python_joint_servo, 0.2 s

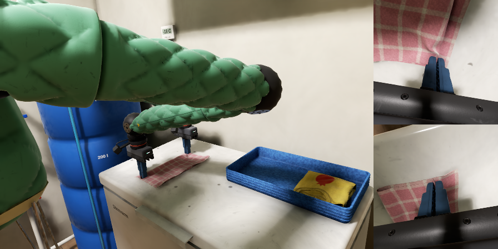R joints 75 13 -108 107 -111 74 -81, 553 151 20, 0 0 -100, 0 100 0, 3. L joints 82 34 -112 88 -97 64 -123, 817 162 16, 0 0 -100, 0 100 0, 2. Torso joints 831. Base. Camera 53 -635 504, 66 68 -31, 69 -72 -10
right.servo_j([1.313, 0.222, -1.893, 1.861, -1.939, 1.291, -1.409])
right.gripper.move(0.003)
left.servo_j([1.440, 0.590, -1.952, 1.542, -1.687, 1.113, -2.144])
left.gripper.move(0.002)
torso.move(0.831)
base.move(0.000, 0.000, 0.000)

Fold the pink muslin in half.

right.servo_j([1.310, 0.222, -1.898, 1.856, -1.943, 1.290, -1.411])
right.gripper.move(0.005)
left.servo_j([1.439, 0.590, -1.952, 1.542, -1.689, 1.111, -2.142])
left.gripper.move(0.005)
base.move(0.000, 0.000, -0.001)
